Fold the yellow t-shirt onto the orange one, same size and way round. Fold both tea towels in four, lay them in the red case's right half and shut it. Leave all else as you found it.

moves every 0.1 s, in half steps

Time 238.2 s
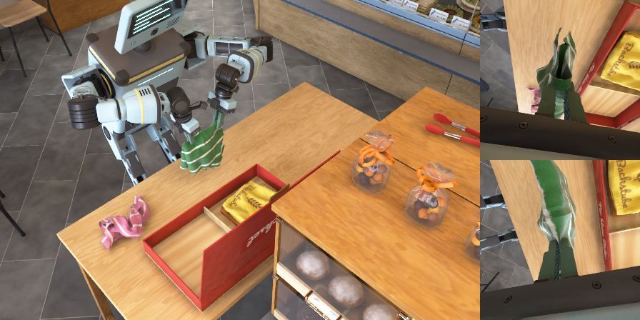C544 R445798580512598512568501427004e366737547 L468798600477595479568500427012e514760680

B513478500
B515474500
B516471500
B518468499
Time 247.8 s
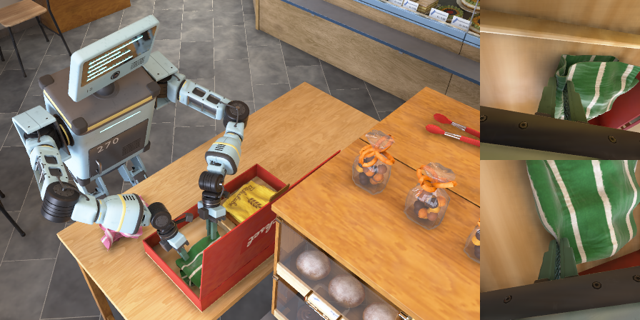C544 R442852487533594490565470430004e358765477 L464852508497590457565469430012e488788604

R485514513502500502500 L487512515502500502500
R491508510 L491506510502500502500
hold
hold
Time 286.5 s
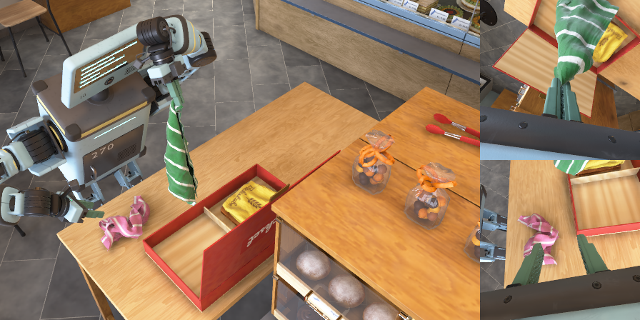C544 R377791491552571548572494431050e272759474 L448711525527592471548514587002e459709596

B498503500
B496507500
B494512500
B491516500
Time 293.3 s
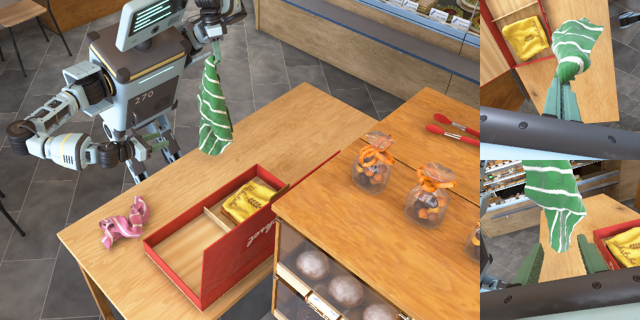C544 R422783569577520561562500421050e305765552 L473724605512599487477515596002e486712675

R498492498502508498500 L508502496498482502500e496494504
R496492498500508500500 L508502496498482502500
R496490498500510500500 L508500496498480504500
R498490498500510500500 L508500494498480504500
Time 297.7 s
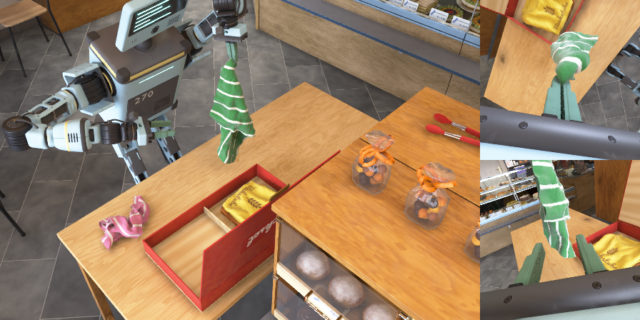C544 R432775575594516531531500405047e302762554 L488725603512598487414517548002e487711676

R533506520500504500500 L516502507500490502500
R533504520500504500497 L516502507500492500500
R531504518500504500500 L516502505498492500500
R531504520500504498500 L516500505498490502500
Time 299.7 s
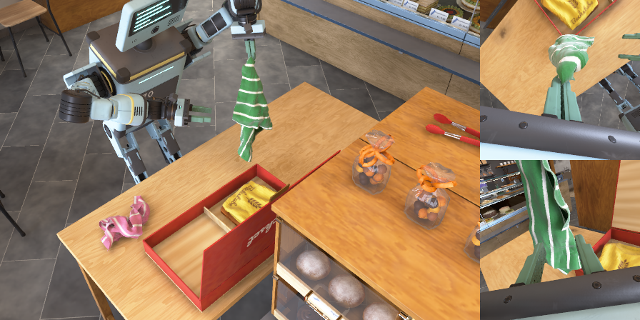C544 R465778597599514500500500400044e359733552 L503726610512598487402514516002e493714682

R515500511 L508500502500496502500
R506502502
hold
R498500500
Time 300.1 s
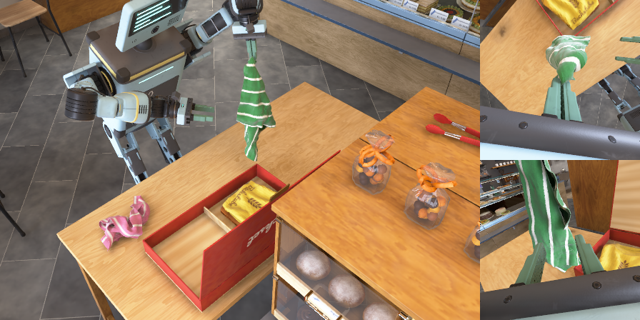C544 R467778597599514498498500400044e364732553 L504726610512598487402514515002e493714682

hold
hold
L500500502
R500498502
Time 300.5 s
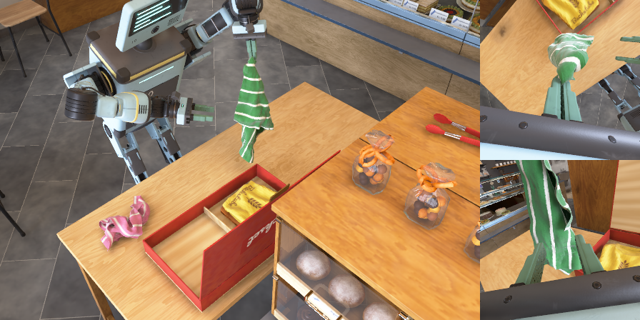C544 R467778598599514498498500400044e363732553 L504727610512598487402514516002e493714682

hold
hold
hold
hold
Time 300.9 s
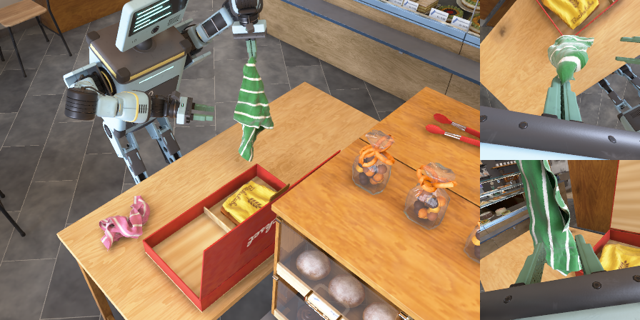C544 R467778598599514498498500400044e363731553 L504726610512598487402514516002e493714682

hold
hold
hold
hold
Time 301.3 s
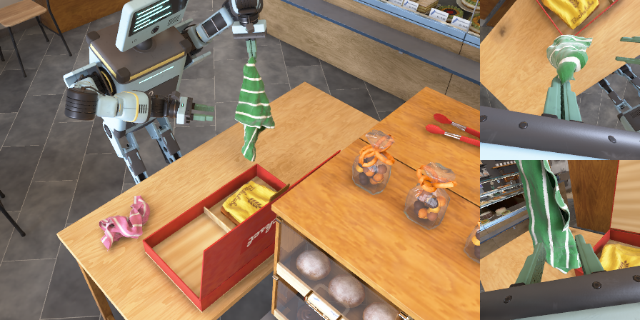C544 R467778598599514498498500400044e364731553 L504726610512598487402514516002e493714682

hold
hold
hold
hold
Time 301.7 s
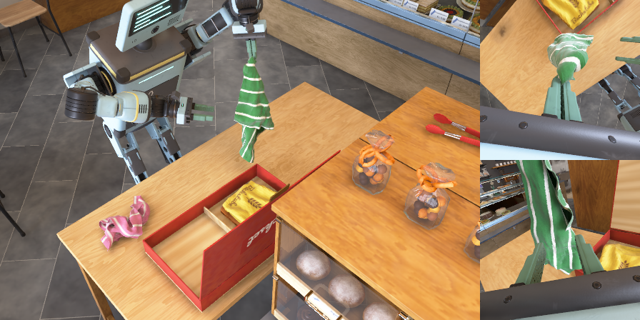C544 R467778598599514498498500400044e364731553 L504726610512598487402514516002e493714682

hold
hold
hold
hold
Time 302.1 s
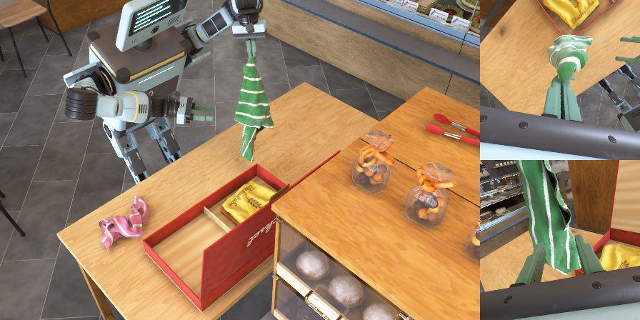C544 R467778598599514498498500400044e364731553 L504726610512598487402514516002e493714682

hold
hold
hold
hold
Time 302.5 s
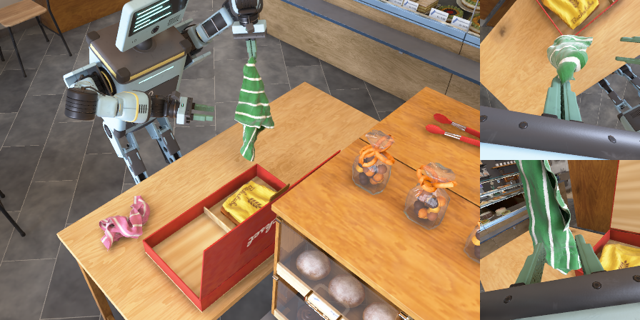C544 R467778598599514498498500400044e364731553 L504726610512598487402514516002e493714682

hold
hold
hold
hold
hold
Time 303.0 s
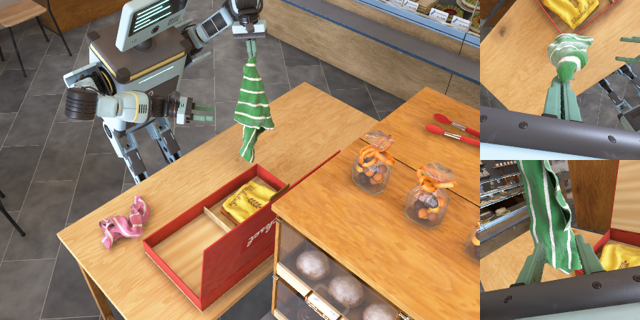C544 R467778598599514498498500400044e364731553 L504726610512598487402514516002e493714682

R508504496510502499497
R518506493520504499500
R523504491524504499497
R520504493524502499500
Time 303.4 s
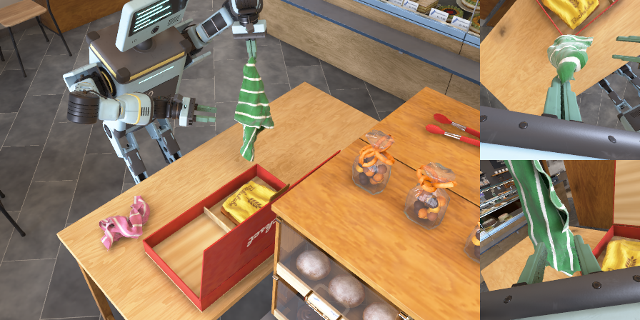C544 R470779597599514498496512401041e365735552 L504726610512598487402514516002e493714682

R518506493522502499500
R518506493522502499496
R520504493522504499500
R520504493522504499500
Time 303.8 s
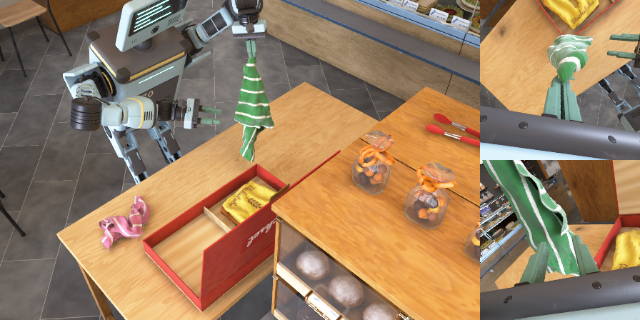C544 R474780595599514498494526404037e366740550 L504726610512598487402514516002e493714682

R520506493522504499500
R520506493522502499500
R522504497514502499500
R526504497
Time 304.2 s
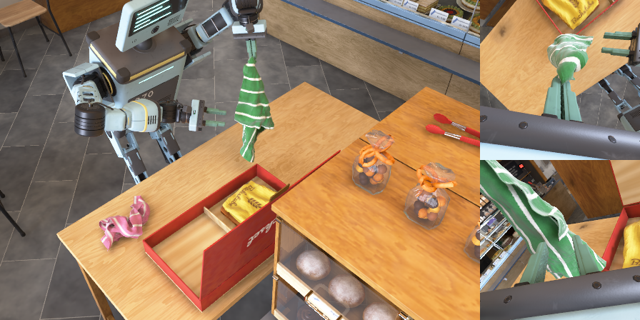C544 R478781594599514498492541409037e369745550 L504726610512598487402514516002e493714682

R530504500
R530504500e524496509
R528504500
R528504500
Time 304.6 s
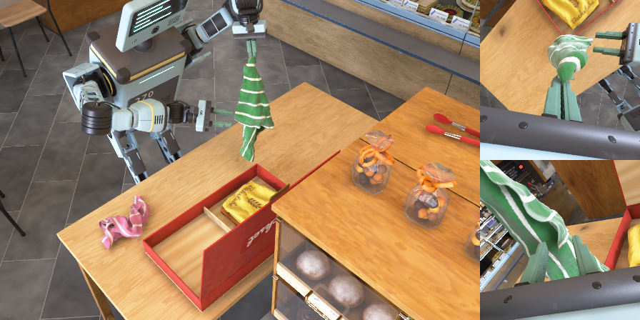C544 R485782594599514498492542410037e374745551 L504727610512598487402514516002e493714682

R528504500 L500498500
R530504498
R530504500
R526504499
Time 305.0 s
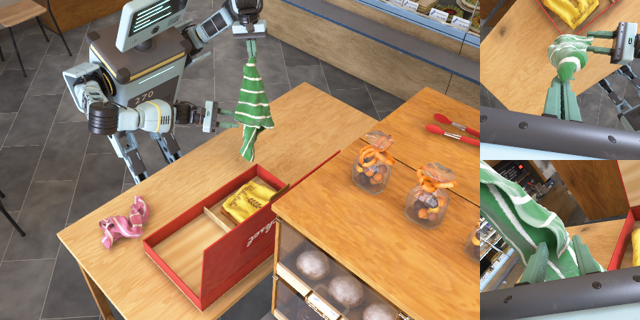C544 R492783594599514498492542410037e379747553 L504726610512598487402514516002e493714682

R516502501
hold
hold
hold
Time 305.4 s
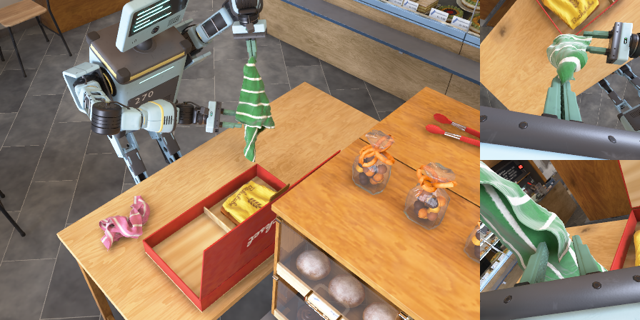C544 R494783594599514498492542410037e381747554 L504726610512598487402514516002e493714682

hold
hold
hold
hold
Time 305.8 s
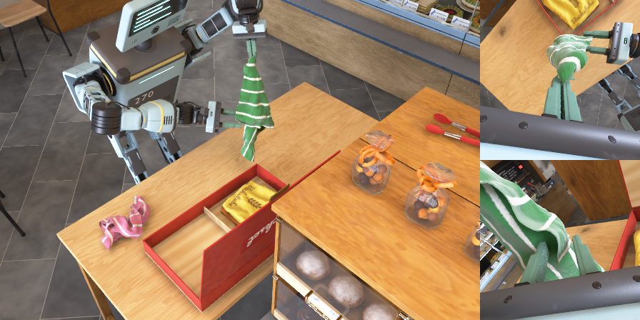C544 R494783594599514498492542410037e381747554 L504726610512598487402514516002e493714682

hold
hold
R500500500500500500463
hold
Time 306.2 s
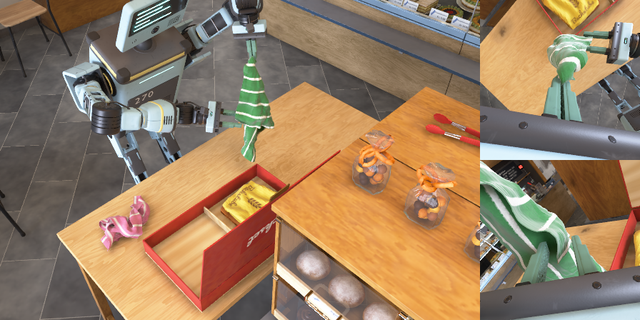C544 R494783594599514498492542410027e381747554 L504726610512598487402514516002e493714682

hold
hold
hold
hold
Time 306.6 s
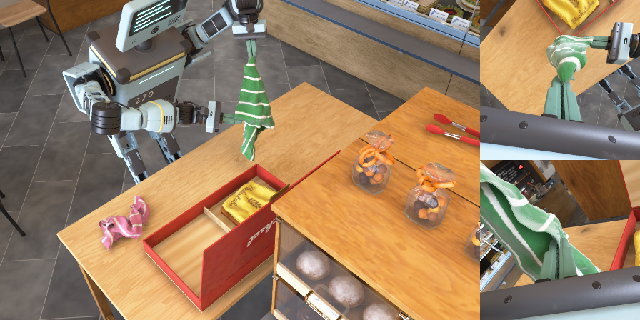C544 R494783594599514498492542410002e381747554 L504726610512598487402514516002e493714682

hold
hold
hold
hold
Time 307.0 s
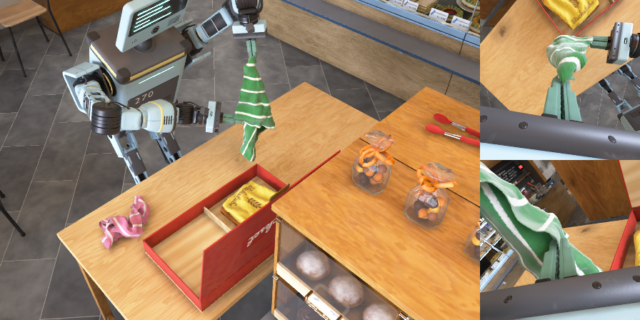C544 R494783594599514498492542410002e381747554 L504726610512598487402514516002e493714682

hold
hold
hold
hold
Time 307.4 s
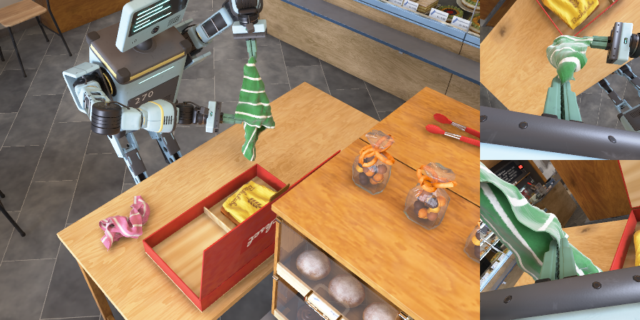C544 R494783594599514498492542410002e381747554 L504726610512598487402514516002e493714682

hold
hold
hold
hold
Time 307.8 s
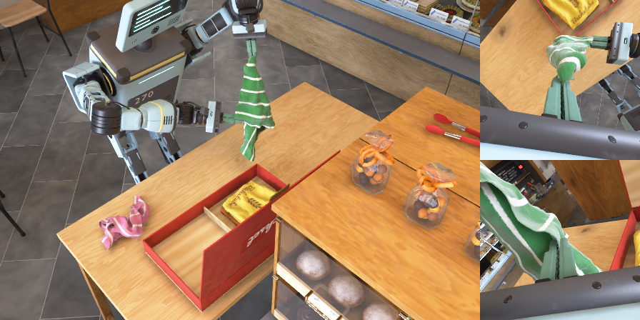C544 R494783594599514498492542410002e381747554 L504726610512598487402514516002e493714682

hold
hold
hold
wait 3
R488494495492490500500 L498504502500504500500
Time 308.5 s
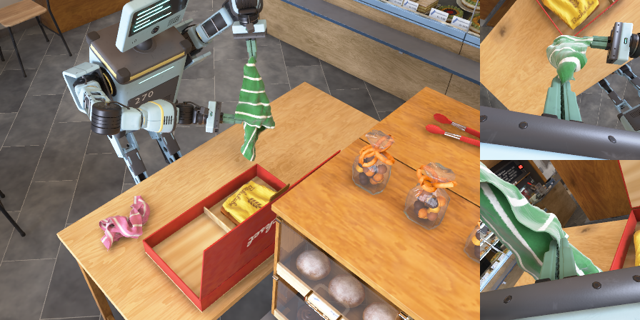C544 R494783594599514498492542410002e381747554 L504726610512598487402514516002e493714682

R476490491486482499500 L496506504502508500500
R471488488484480499500 L492508504502510500500e502496508
R472488490484480499500 L492508504502510498500e501496510
R472488492482480499500 L496506506502510498500
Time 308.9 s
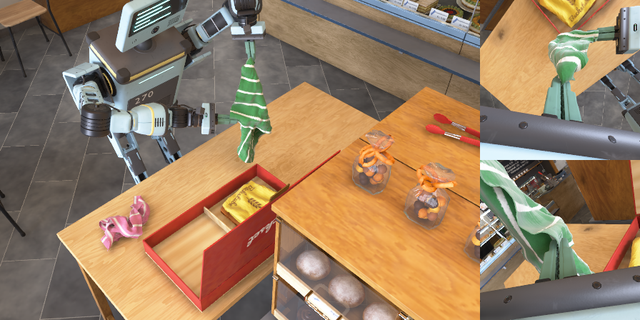C544 R488780592599513510505532405002e372746550 L503728611512599488404514522002e493714684

R472488492482480501500 L496508504502510500500
R472488490484480501500 L494508504502510500500
R472488490484480499500 L494508504502510500500
R472488490484478499500 L494508504502510500500
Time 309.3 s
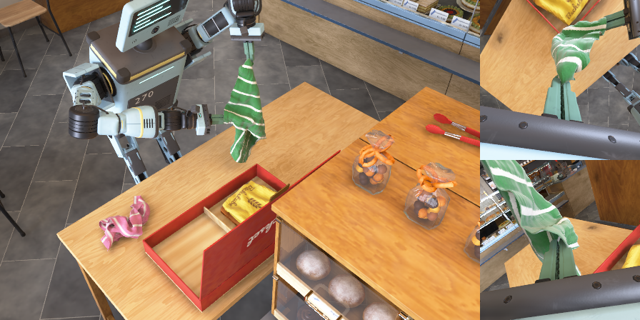C544 R482778590596515522519519404002e362746547 L502730611511599488406514530002e495715685

R472488490484478499500 L494508504502510500500
R474488491484480499500 L494506504502510500500
R472490492484480499500 L494506504502510500500
R472488492482480499500 L494508504502510500500
